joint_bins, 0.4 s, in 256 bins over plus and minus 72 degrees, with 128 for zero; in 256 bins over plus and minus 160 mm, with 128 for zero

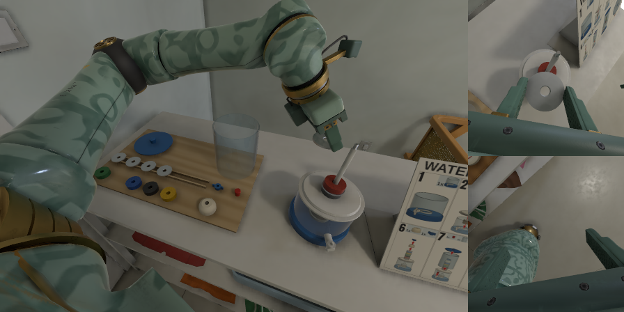R joints 21 79 -55 121 76 -72 74, 297 -386 736, 0 0 -100, -13 -99 0, 110. L joints 109 41 -82 113 -118 83 7, 518 82 1106, 40 -40 -83, -70 -71 0, 52. Torso joints 295. Base. Head 36 42. Camera 151 49 1337, 60 44 -67, 59 -81 0

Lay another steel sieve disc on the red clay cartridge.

128 128 128 128 128 128 128 255 132 119 128 122 127 132 133 98 128 128 128 128 128 128
